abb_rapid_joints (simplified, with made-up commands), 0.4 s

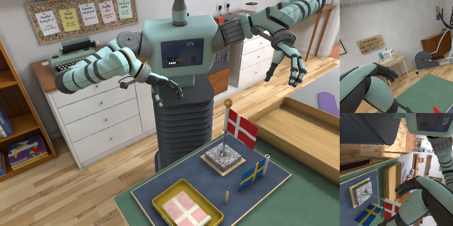R joints 58 64 -30 127 -97 71 85, 419 -87 276, 57 39 -72, -61 79 -6, 70, tips 13 -2 105, 17 81 106, 3 81 105. L joints 120 91 -96 125 -137 59 -93, 537 216 380, 39 -39 -83, -91 -31 -28, 75, tips 13 5 104, 20 -82 105, 6 -83 105. Torso joints 228. Base. Camera 1079 -129 689, -82 4 -57, 10 99 -6
T_ROB_R: MoveAbsJ [58.1,64.1,-29.9,126.9,-96.7,71.4,84.9], v10, fine, tool0;
T_ROB_R: g_MoveTo 70.0;
T_ROB_R: Set_thumb [12.8,-2.0,104.9];
T_ROB_R: Set_index [17.3,80.7,105.7];
T_ROB_R: Set_middle [3.2,80.7,105.4];
T_ROB_L: MoveAbsJ [120.3,91.1,-95.7,125.1,-136.6,59.0,-93.1], v10, fine, tool0;
T_ROB_L: g_MoveTo 75.0;
T_ROB_L: Set_thumb [13.1,4.9,104.4];
T_ROB_L: Set_index [19.6,-82.5,105.3];
T_ROB_L: Set_middle [5.5,-83.1,105.1];
Set_torso [227.8];
Set_base [0.0,0.0,0.0];

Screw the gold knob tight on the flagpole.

T_ROB_R: MoveAbsJ [58.2,64.1,-30.0,126.9,-96.8,71.4,84.9], v10, fine, tool0;
T_ROB_R: g_MoveTo 69.6;
T_ROB_R: Set_thumb [12.9,-1.8,105.0];
T_ROB_R: Set_index [17.2,80.5,105.5];
T_ROB_R: Set_middle [3.3,80.8,105.4];
T_ROB_L: MoveAbsJ [119.8,91.9,-95.4,124.8,-136.7,57.5,-92.7], v20, fine, tool0;
T_ROB_L: Set_thumb [13.2,4.8,104.4];
T_ROB_L: Set_index [19.6,-82.7,105.3];
T_ROB_L: Set_middle [5.7,-83.5,104.9];
